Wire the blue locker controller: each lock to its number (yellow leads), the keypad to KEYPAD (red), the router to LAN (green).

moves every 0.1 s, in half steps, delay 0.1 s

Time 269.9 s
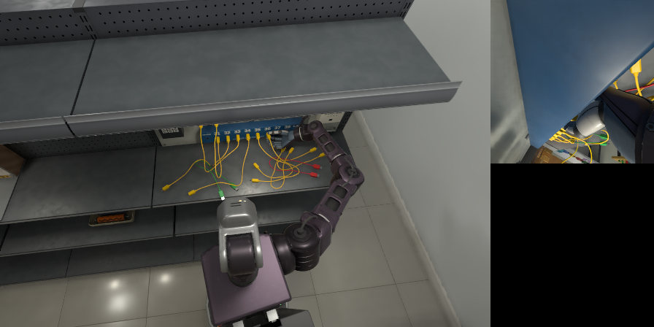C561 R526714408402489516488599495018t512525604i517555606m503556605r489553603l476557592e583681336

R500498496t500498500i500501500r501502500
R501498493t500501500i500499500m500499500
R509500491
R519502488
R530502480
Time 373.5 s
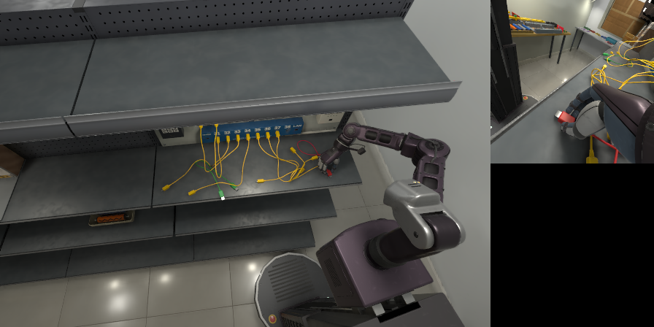C561 R590731371515595471406505467016t513523605i518552606m503552606r490553602l477551592e652669353

Rt502517495i500496498m500496498
Rt502521493i500493497m500494498r500499501
Ri499491497r500501501
Rt501517494i499489496m501493497
hold
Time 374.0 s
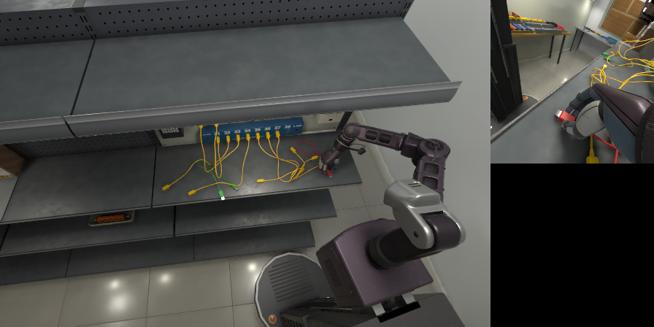C561 R590731371515595471406505467013t513527604i517553605m503552606r489548602l477548592e652669353

hold
hold
hold
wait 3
R504490498501504502500
R509478500502512504500
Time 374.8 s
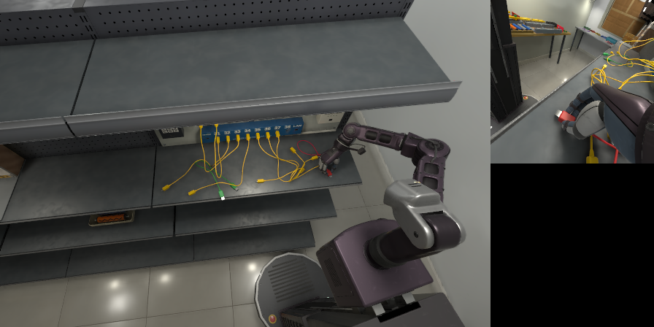C561 R590731371515595471406505468013t513527604i517553605m504552606r489548602l477548592e652669353

R514460502503520505500t500514495i500491497r500498500
R519448501502528508500t500511497i500493498m500494498e545472470
R525432505504536512500
R531424508503544514500
R537424510503548514500t500512496
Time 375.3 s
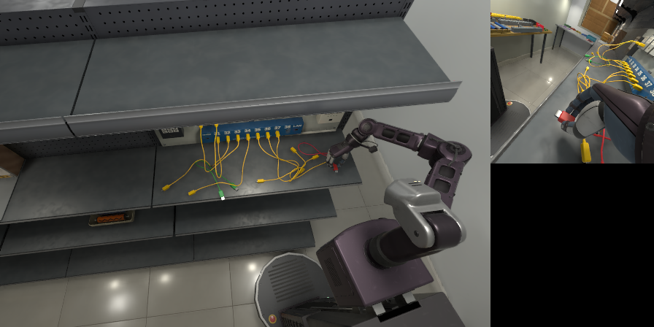C561 R595719373501596472400499490014t513526604i518552605m504552606r489546602l477548592e661664347

R540426513504548516500
R541430515504548516500
R541434515506548515500
R544436515506548515500
R547436516508548516500
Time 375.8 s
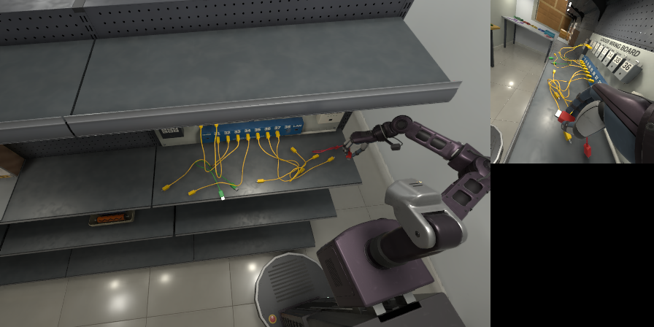C561 R606700378475595481408483536013t513526604i518552605m504552606r489546602l477548592e678660327

R548436514511548517500
R548434511514546518500
R548432511516544519500
R550432510520544517500
R549430508522544516500
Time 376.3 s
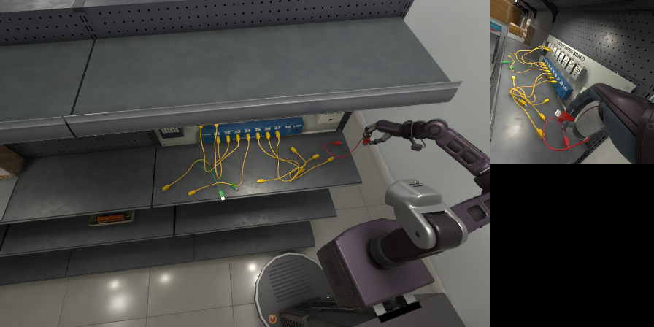C561 R617684382459591504430466563013t513526604i518552605m504552606r489546602l477548592e685660312

R551428507523542515500e514510432
R551428507523542515500e509512439
R551428507523542515500e507512444
R544436506521536514500
R537444506520532512500
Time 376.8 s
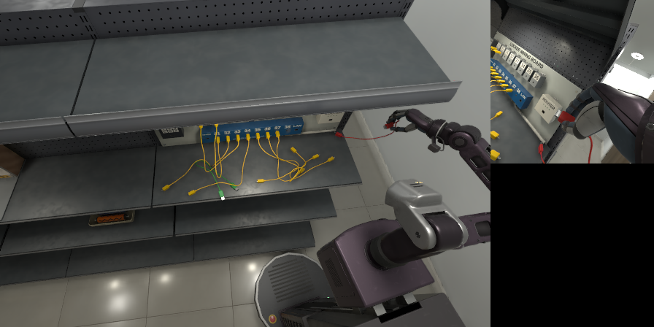C561 R631666385455581537462445574013t513526604i518552605m504552606r489546602l477548592e689662296

R527458504514524509500
R517470502510518506500
R508484503
R501494502503504501500
hold
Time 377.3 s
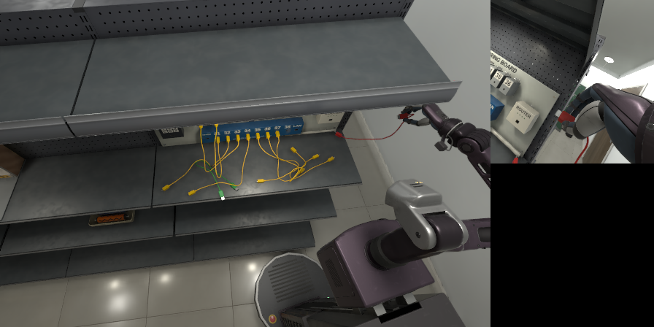C561 R637658386458574552478436573013t513526604i518552605m504552606r489546602l477548592e689662290

hold
hold
hold
hold
R495502503
R493502504
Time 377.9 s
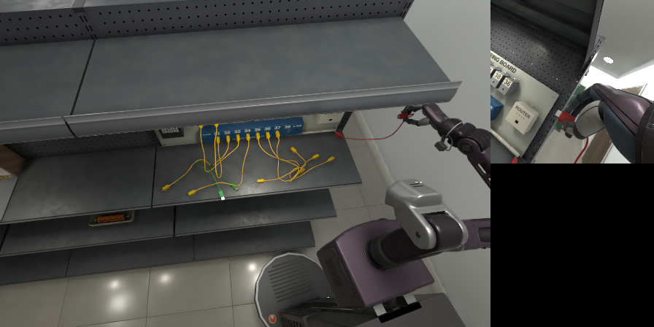C561 R637658386458574552478436573013t513526604i518552605m504552606r489546602l477548592e689662290

hold
hold
hold
R503490501503504501500
R513480502505506502500
R522466504510512502500t501512497m500493497
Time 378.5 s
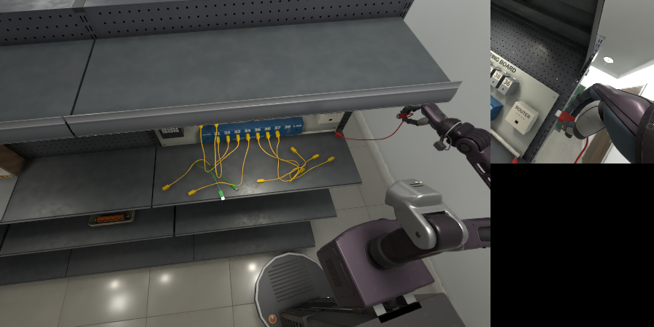C561 R637657387458574553479435573013t513526604i518552605m504552606r489546602l477548592e689662291

R531454507513516500500
R542442507516520501500
R551436507520524503500
R557434506522526504500
R560438503523528501500e499512494
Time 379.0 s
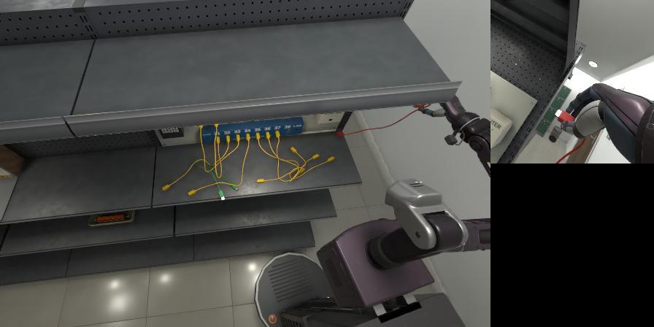C561 R648644389467564569492425566013t513526605i518552605m504552606r489546602l477548592e689662288

R563446496521526501500
R566452493519526501500t500513496
R570460486516524501500t500512496m500494497
R573468480513524500500
R577478474512522498500
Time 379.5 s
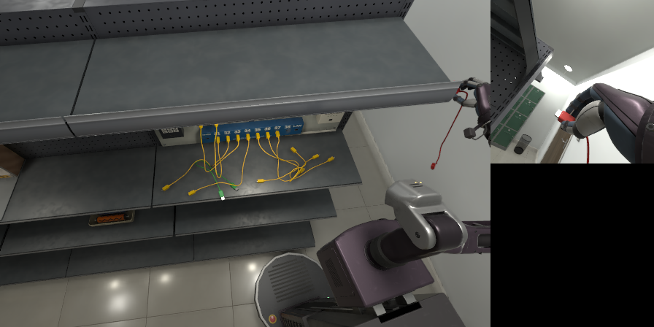C561 R666631388483551584506415553013t513526604i517552605m503551605r489546602l477548592e689665284

R578486468511522499500e496518466
R580492463508520498500
R581496460507520496500
R580502458507518496500
R581508456505518497500
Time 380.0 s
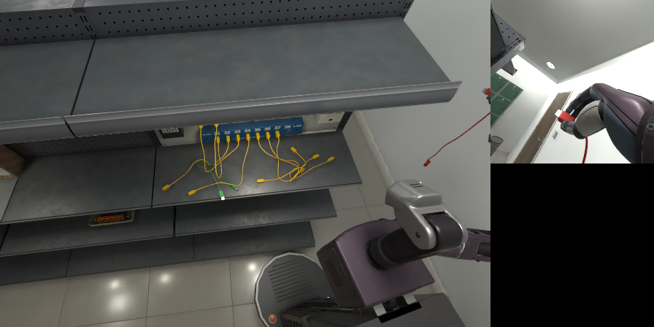C561 R688628379500544590514411544013t513526604i517552605m503551605r489546602l477548592e688668274

R578512455505518497500
R574512452505518497500e488510459
R573516453504518498500
R572518451504518498500
R570520452504516495500t499512496m500495498
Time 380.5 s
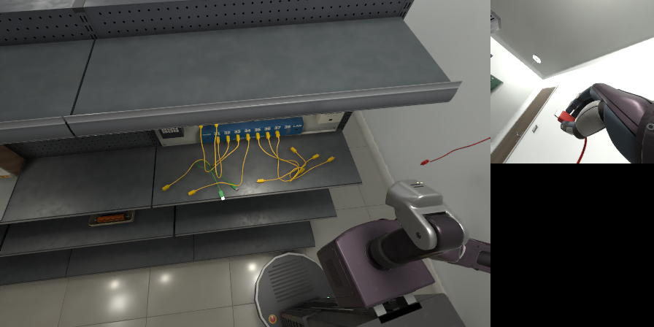C561 R709631367514540590518409538013t513526604i517552605m503551605r489546602l477548592e684669262

R565520452504516495500e488500468
R559518458504514498500e490516480
R547516464504512498500e494524492
R534512475502508499500
R523510484502506499500
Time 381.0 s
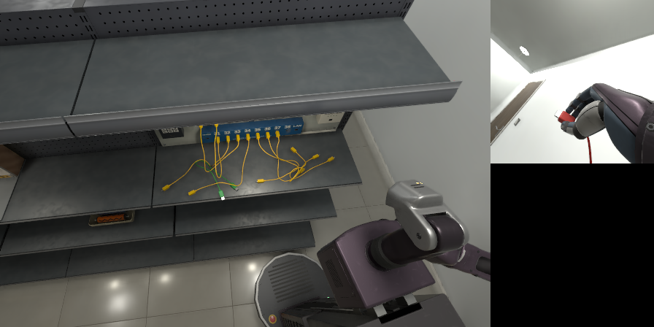C561 R725636356526536589520407532013t513526604i517552605m503551605r489546602l477548592e682672257

R511504492
R501502497499502498500
hold
hold
R495498503
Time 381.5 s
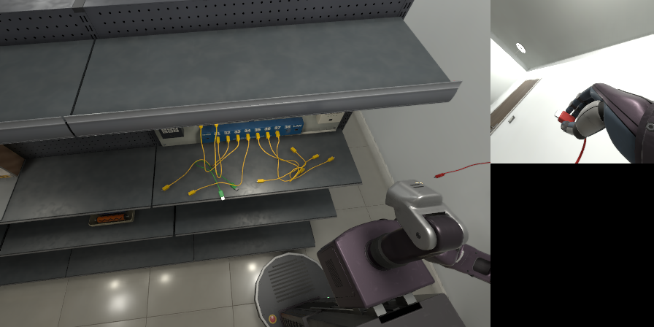C561 R728637354528536589520407531013t513526604i517552605m503551605r489546602l477548592e682674257

hold
hold
R494496505
hold
R494496505500500500500
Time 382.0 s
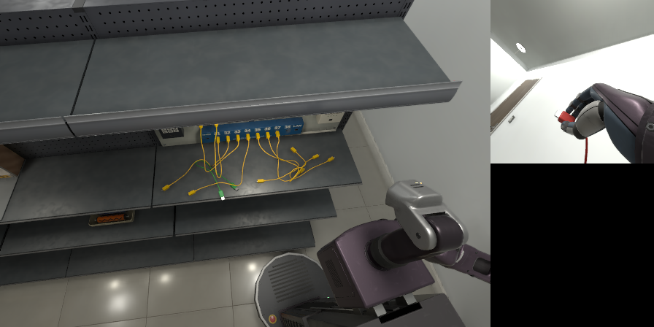C561 R728637354528536589520407531013t513526604i517552605m503551605r489546602l477548592e682674257

R495498503
hold
hold
B500501500
B501503500
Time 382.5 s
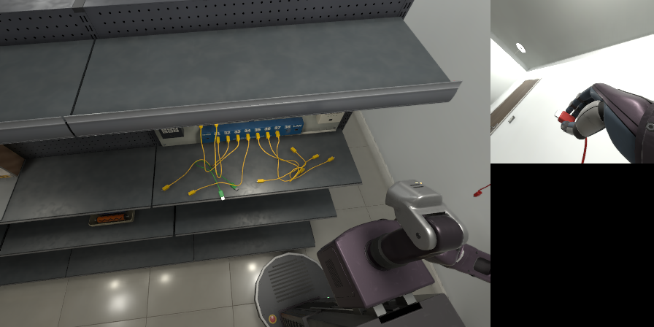C561 R728637354528536589521407531013t513526604i517552605m503551605r489546602l477548592e682674257

B501507500
Rt498512497 B502511500
B503516500
B504520500
B504524500
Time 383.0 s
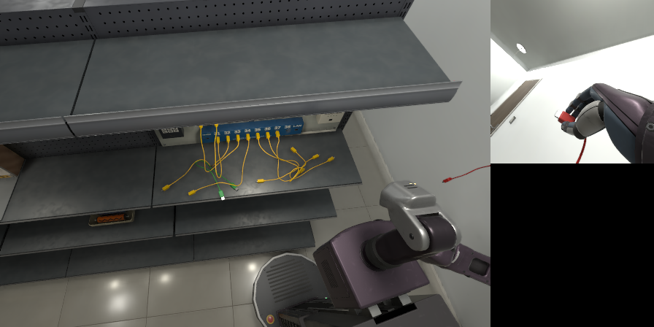C561 R724637354528536589521407531014t512526604i517552605m503552605r489546602l477548592e677673257

B505527499
B505531499
Rt501513496 B506534500
B507539500
B508542500
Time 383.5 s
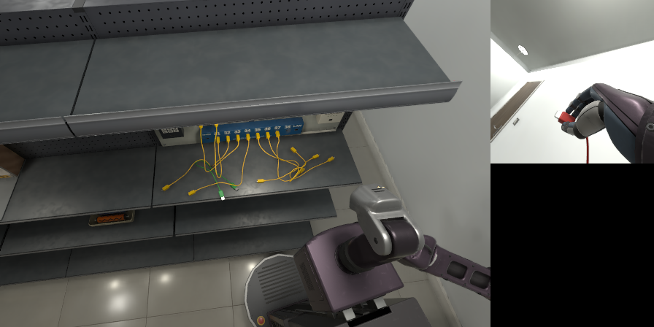C561 R706637352528536589521407531013t512526605i517552605m503552605r489546602l477548592e658673254

B508546499
B509548500
B509552500
B510555500
B510558499
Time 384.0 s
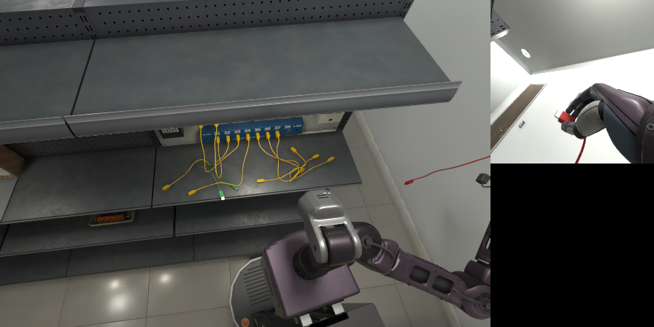C561 R684637349528536589521407531013t512526605i517552605m503552605r489546602l477548592e637673252

B511560499
B511563499
B512564500
B512567500
B513570499
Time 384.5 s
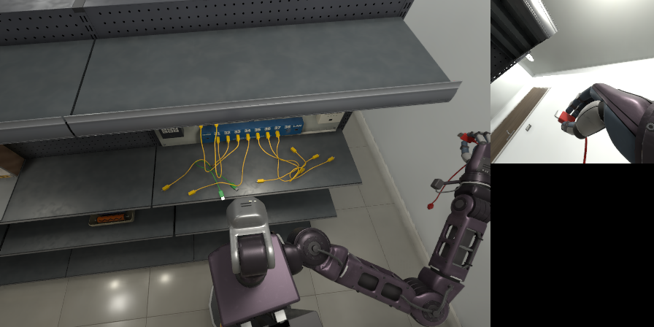C561 R648637345528536589521407531013t512526605i517552605m503552605r489546602l477548592e597674247

B513570499
B513572499
B513574500
B513575500
B513575499
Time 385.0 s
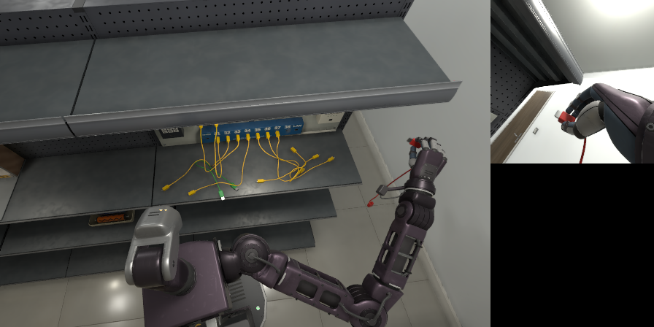C561 R613637341528536589521407531013t512526605i517552605m503552605r489546602l477548592e567674244

B514575499
B514576499
B514578500
B514577499
B514576499
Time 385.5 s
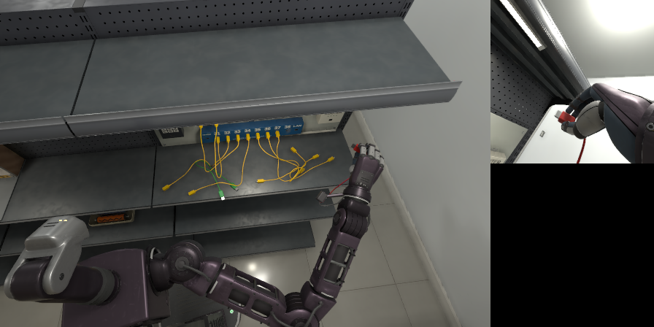C561 R568637336529536589521407531013t512526605i517552605m503552605r489546602l477548592e518674239

B514577499
B513576500
B513575500
B513573499
B513572499
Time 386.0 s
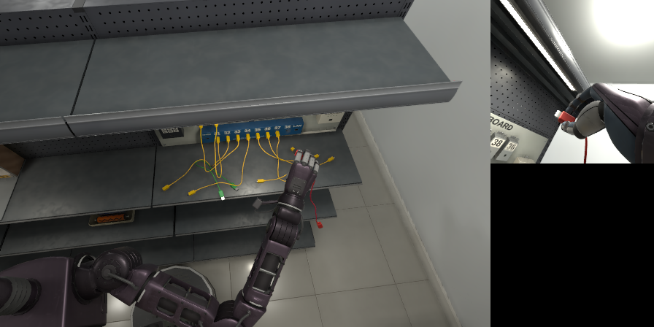C561 R528636331529536589521407531013t512526605i517552605m503552605r489546602l477548592e477674234

B513571499
B512569500
B512568500
B512566500
B512563499
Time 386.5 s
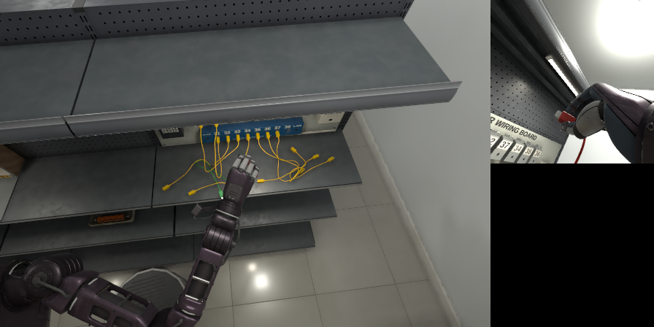C561 R491637327529536589521407531013t512526605i517552605m503552605r489546602l477548592e440674230

B511560499
B510559499
Rt502513496m501494497 B510555500
B510553500
B509549500
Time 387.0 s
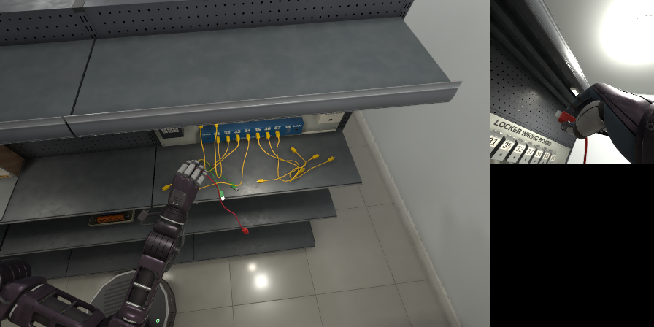C561 R460636324529536589521407531013t513526605i517552605m503551605r489546602l477548592e410674227

B508546499
B507542499
B507539500
B506535500
B506531500
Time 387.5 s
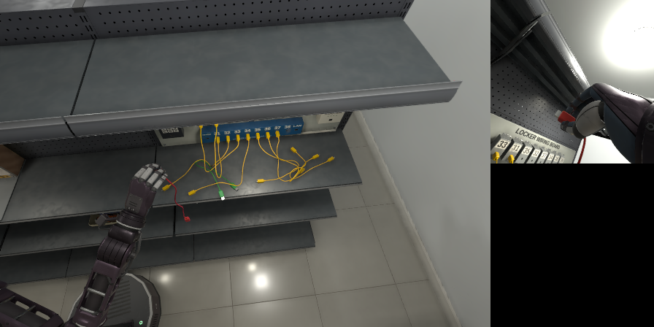C561 R438637321529536589521407531013t513526605i517552605m503551605r489546602l477548592e391674225

B505528500
B504524500
B503520500
Rt499513496m500495498 B503516500
B503512500
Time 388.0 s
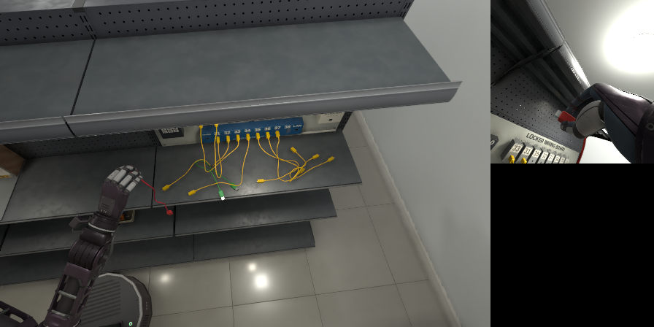C561 R423636320529536589521407531013t513526605i517552605m503551605r489546602l477548592e375674224

B502508499
hold
hold
hold
hold
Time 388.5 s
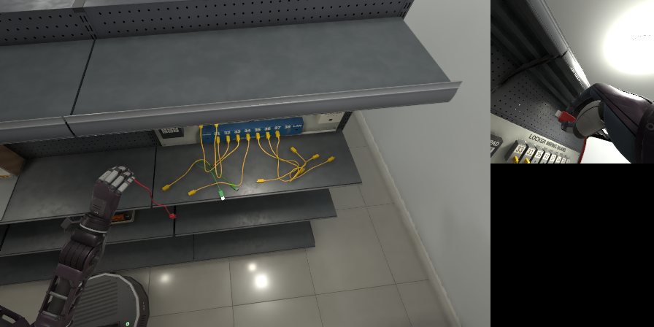C561 R421637320530536588521407531013t513526605i517552605m503551605r489546602l477548592e373674224

hold
hold
hold
hold
hold
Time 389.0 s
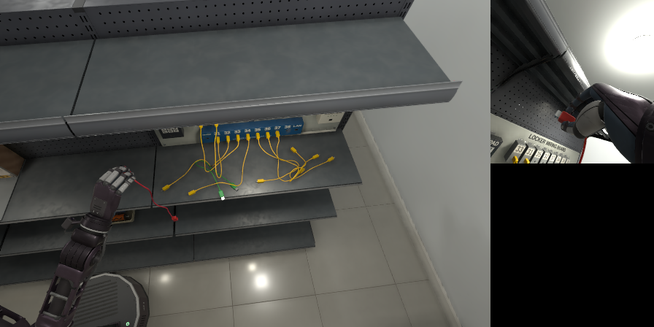C561 R421636320530536588521407531013t513526605i517552605m503551605r489546602l477548592e373674223

hold
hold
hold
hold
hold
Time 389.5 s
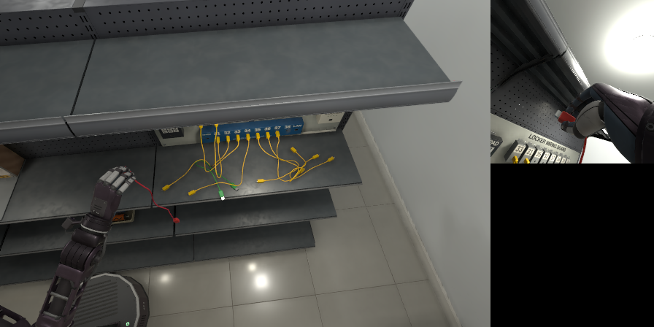C561 R421637320529536588521407531013t513526605i517552605m503551605r489546602l477548592e373674223

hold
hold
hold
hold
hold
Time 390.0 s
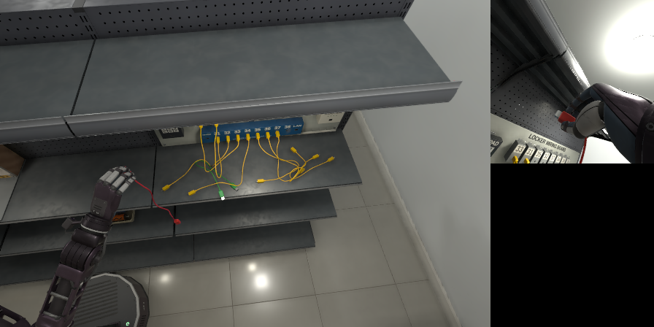C561 R421637320529536588521407531013t513526605i517552605m503551605r489546602l477548592e373674223

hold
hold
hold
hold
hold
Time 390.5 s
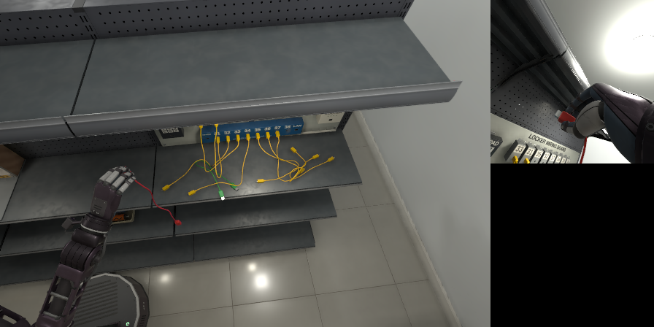C561 R421637320529536588521407531013t513526605i517552605m503551605r489546602l477548592e373674223

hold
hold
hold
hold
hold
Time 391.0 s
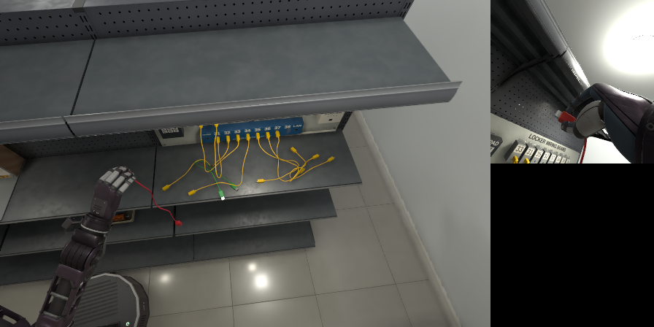C561 R421637320529536588521407531013t513526605i517552605m503551605r489546602l477548592e373674223

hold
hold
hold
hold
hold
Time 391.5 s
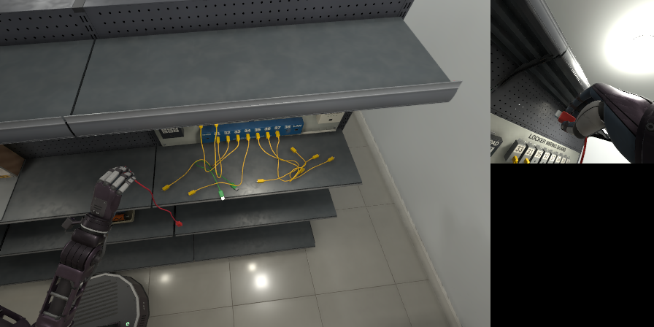C561 R421637320529536588521407531013t513526605i517552605m503551605r489546602l477548592e373674223

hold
R485496506502498499500
R471492509504496498500
R455486512505494497500e499504498
R442482514504492495500e499518507
R427478520508490494500e500528513
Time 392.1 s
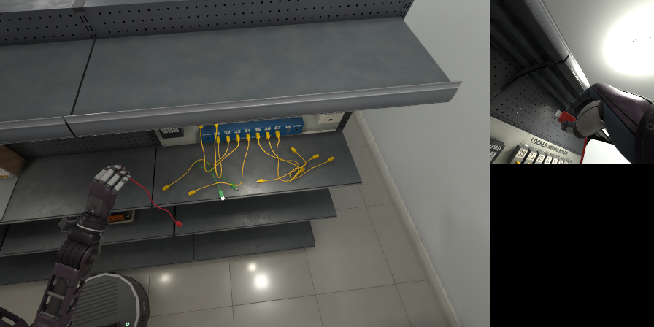C561 R415635321527533590519406529013t513526605i517552605m503551605r489546602l477548592e373675223

R415476526511486494500e502538526
R408478532511486494500e504546538
R411478533509486495500t500515495i500493498e505544549
R413482536508488494500t500517494i500492497e505534549
R415488540507488496500t500519493i500491497m501494498e505528549
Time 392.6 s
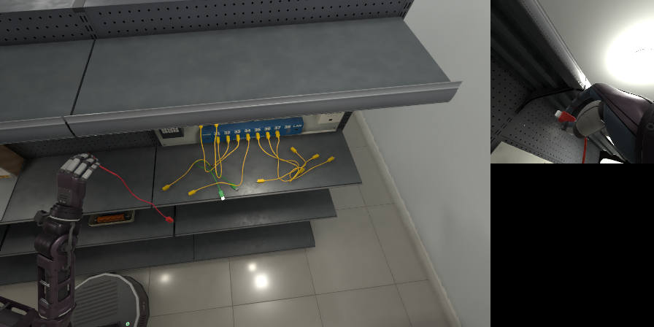C561 R395629327519525595512403523013t513526604i518552605m503552605r489546602l477548592e374686233

R418492545505488497500
R419494549504488498500t500516494
R422496550503488496500t502515495i499492498m500494498l500499500
R418498550502488499500t502513496i499493498
R414500551502486499500
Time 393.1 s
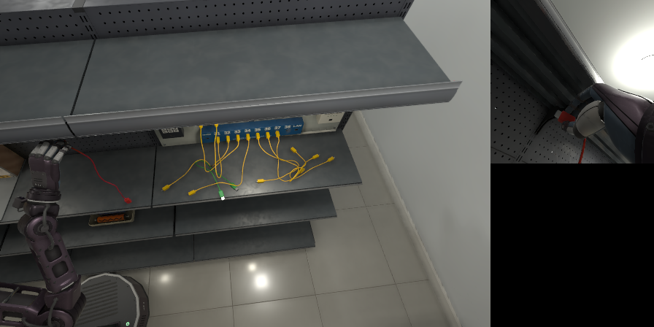C561 R377627337511521597508402520013t512527604i518552605m504552606r489547603l477548592e375690244

R410500552500482500500t501515496i500492498
R405500552499478498500t501517495i500491497m500494498
R400498550500474500500t501514496i500492498e504484559
R402498551500474500500e506474555
R409498554497474499500t501514495i499491497e512454545
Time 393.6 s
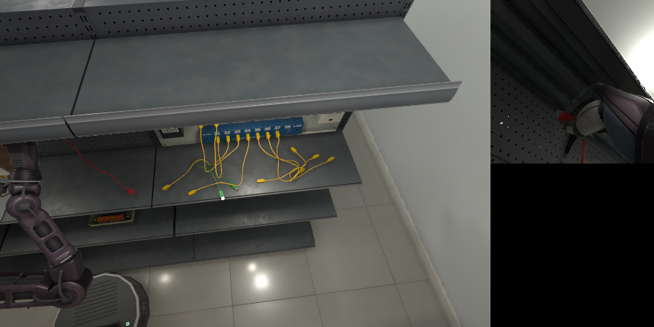C561 R351627351492520598504402520013t513527605i518553606m503552606r489546603l477547592e376687262

R420498559496480500500t501516494i499490496m500493497e513440543
R438500564496486500500t500514495i499491497m500494497e511434542
R468502573494498501500t500513496e505434545
R494506580491508500500i500492498e503432541
R525508579489518501500t499512496i500495498m501492497e499436537
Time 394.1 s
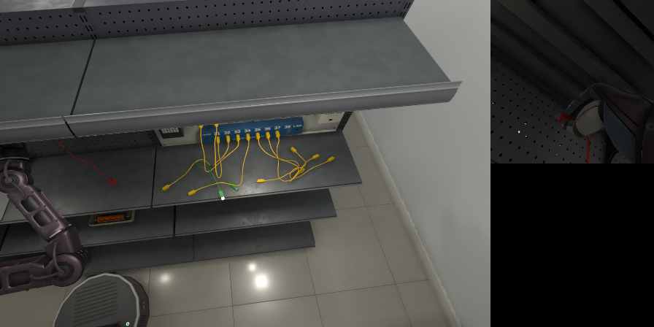C561 R337628368482524595502403525010t514529604i517550605m503552606r489546603l477547592e378671273

R545516574488526502500t499514495i500494498
R559526553484530504500t499516494i500493497m501491496
R564536528480530506500
R568544501480528508500t499513495i500495499m501490496r500499500l500499500
R569548482480526508500t498510497i500501501
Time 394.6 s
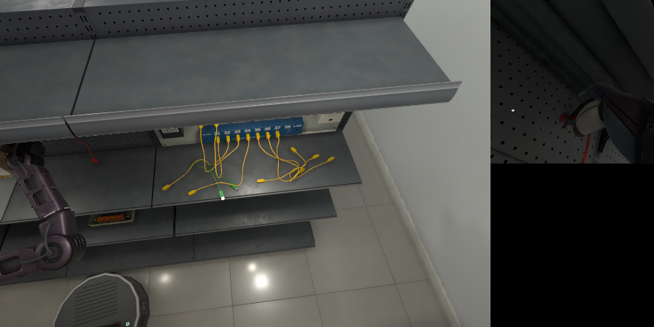C561 R348633381500535594510407535006t515531603i518546603m503553606r489546603l477547592e378664277

R564550471481524507500m501488495
R551546469483520507500
R538538473487516505500t497509496m501489495
R527526479490512503500
R512514489
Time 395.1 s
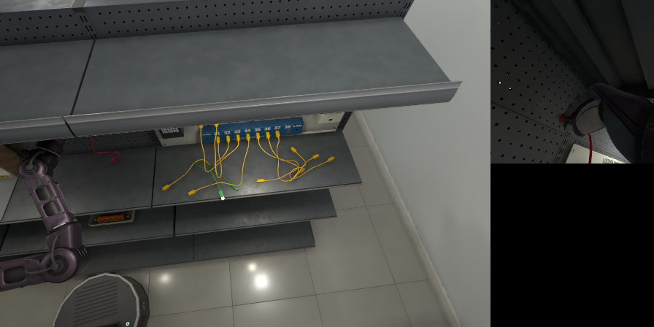C561 R364645375514549586523414545007t515530604i518547604m502553606r489545603l477546592e379670271

hold
R497498499500502500500
R497498499
hold
hold
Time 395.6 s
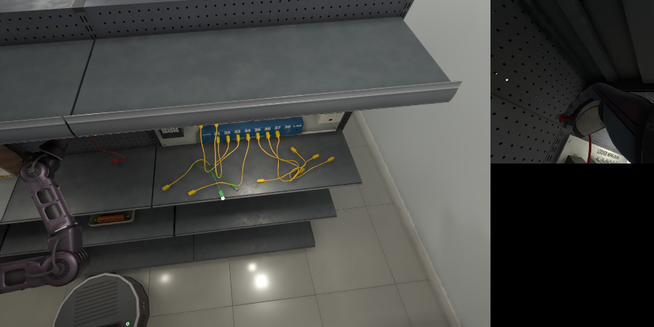C561 R366647374516551584526415546007t515530603i518547604m502553606r489545603l477546592e379671269

Rt496510497m502489495
hold
R498500496
hold
Ri500501500m500489495
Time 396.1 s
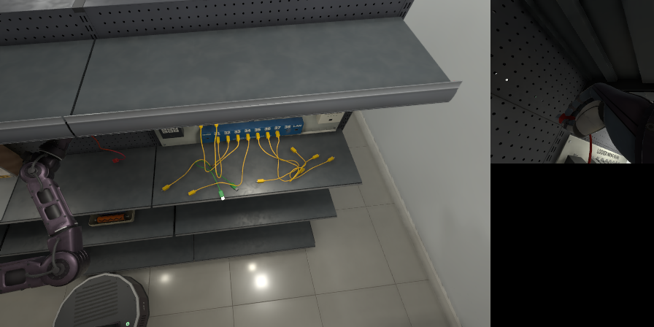C561 R366647374516551584526415546008t513529604i518547604m504553606r489546603l477546592e379672269

hold
hold
hold
hold
hold
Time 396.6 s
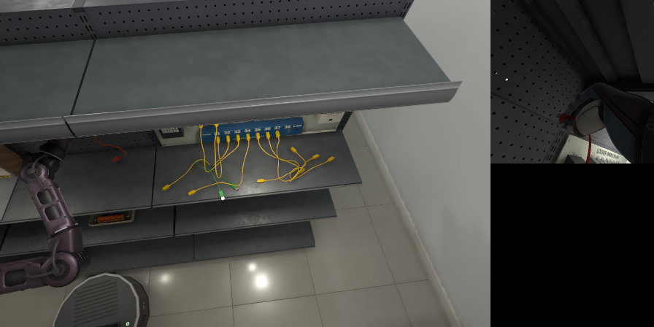C561 R366648374516551584526415546009t513529604i518548604m503553606r489546603l477546592e379672269

hold
hold
hold
hold
R491508496498498501500t497510496i500501501
R483518493496496502500
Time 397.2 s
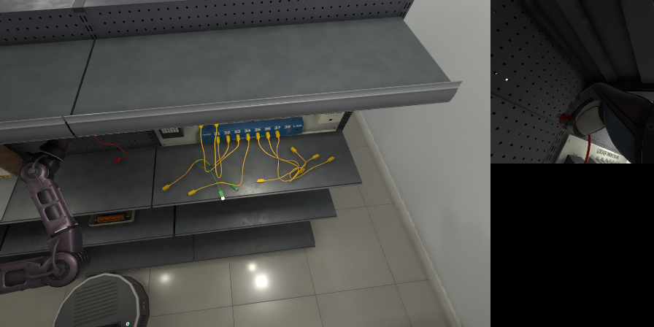C561 R366647374516551584526415546009t513529604i518548604m503553606r489546603l477546592e379672269

R473534487495494503500t497509497e497520490
R465546484493492504500m500490495
R455562478491488505500
R449574475489486506500m501490496
R445580472489486508500t498509497
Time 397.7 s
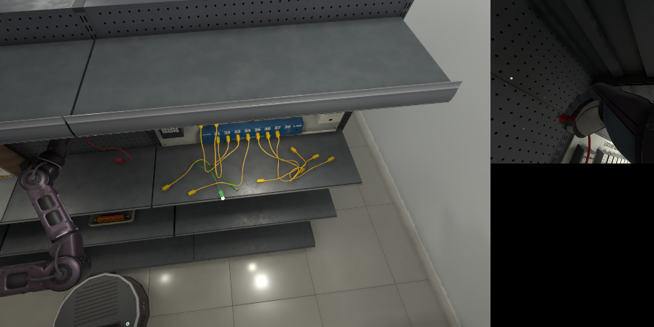C561 R360657370510555583525418552009t513528604i518549605m503552606r489545602l477546592e379676266

R447582471489486508500
R449582472488484506500e494530471
R449584472486482507500e493530470
R452582473484480508500
R456584471484480508500t498510497
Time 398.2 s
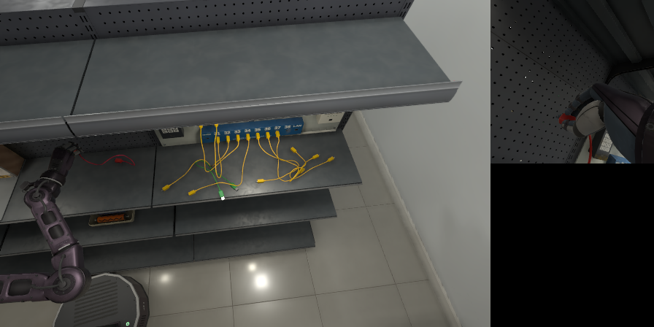C561 R345680362494565576522427564010t513528604i518549605m504553606r489545602l477546592e377684257

R460586471481476507500
R462588470480474508500
R466588473478474509500
R466592475480476510500
R467592481484478508500
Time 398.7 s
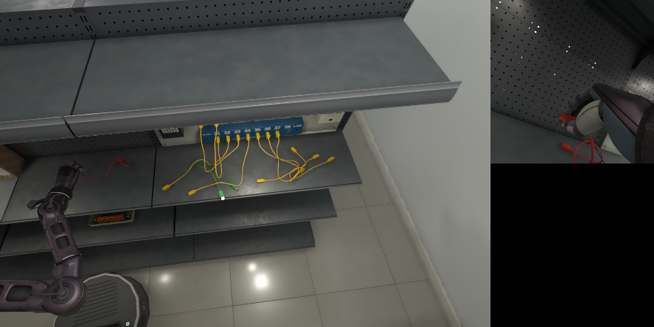C561 R336703354474575561512440579010t513528604i518549605m504553606r489545602l477546592e377685251

R472592485487484505500t499509497
R482568491490492503500t499510497e508476520
R488548495t499509497e521434541
R487534498497496499500e522418556
R487530500e513434559
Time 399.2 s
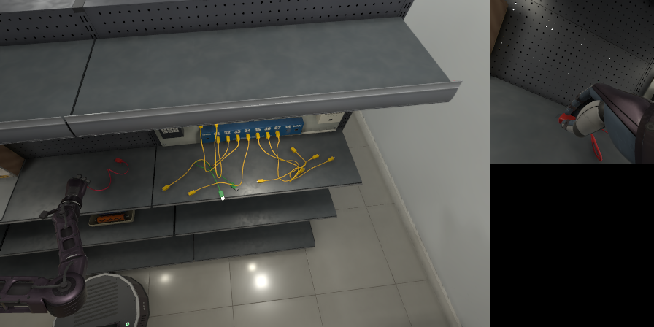C561 R331721351466579552506447585010t513528604i518549605m504553606r489545602l477546592e379677257

R485530501e505448561
R487532500501500502500e497464560
R488528499e495478550
R488522499e495484539
R490516498
